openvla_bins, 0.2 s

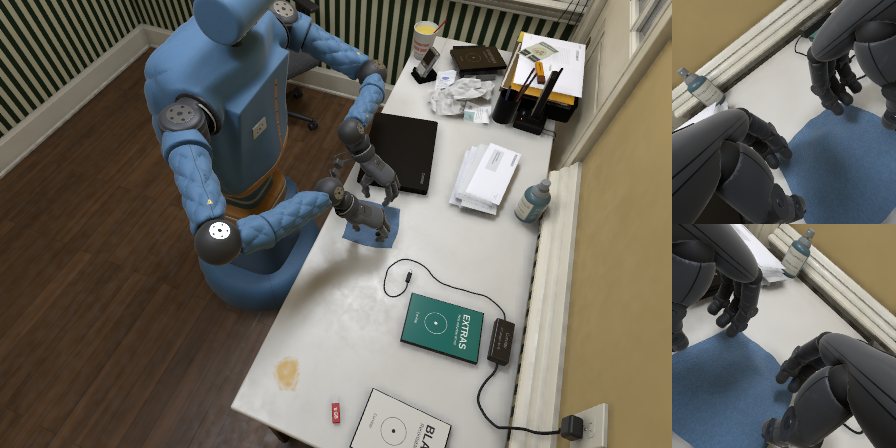R 91 13 1172, 1 50 87, 100 7 -5, 41, tips 17 18 124, 26 75 124, 6 76 125, -15 76 121. L 122 -80 1234, -3 63 78, -91 -35 24, 41, tips 17 -18 123, 26 -76 125, 6 -76 125, -15 -76 121. Camera 1025, 0 -57 -82

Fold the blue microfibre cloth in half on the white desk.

129 134 133 126 128 128 111 128 128 128 128 128 128 128 128 128 128 128 128 129 133 134 130 128 128 110 128 128 128 128 128 128 128 128 128 128 128 128
